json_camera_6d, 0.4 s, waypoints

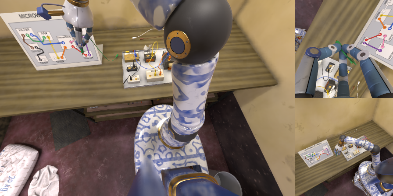R -263 -220 446, -42 41 81, -19 -91 36, 1, tips 0 -15 146, 5 0 148, -6 1 149. Base. Head -7 66. Camera 1455, 0 -41 -91
{"arm": {"position": [-0.263, -0.220, 0.446], "rotation": [-0.890, 0.002, -0.456, -0.188, -0.913, 0.363], "gripper": 0.001, "thumb": [0.000, -0.015, 0.146], "index": [0.005, 0.000, 0.148], "middle": [-0.006, 0.001, 0.149]}, "base": [0.000, 0.000, 0.000], "head": [-0.120, 1.149]}

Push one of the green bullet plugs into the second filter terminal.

{"arm": {"position": [-0.267, -0.266, 0.345], "rotation": [-0.808, 0.331, -0.487, -0.312, -0.942, -0.123], "gripper": 0.001, "thumb": [0.000, -0.009, 0.144], "index": [-0.008, -0.005, 0.141], "middle": [0.008, -0.004, 0.142]}, "base": [0.000, 0.000, 0.000], "head": [-0.120, 1.149]}
